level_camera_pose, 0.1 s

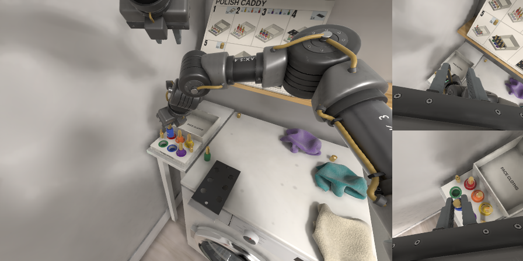R -104 394 490, -36 83 43, 77 0 64, 15. L -64 88 428, 4 63 78, 100 1 -5, 35. Base. Head -3 41. Camera 557, 0 66 75, 100 0 0
R474598372464583543577500564015 L484522357504563578600501495035 B500500500 E500500

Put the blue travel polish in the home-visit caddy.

R474602372464582543577500564012
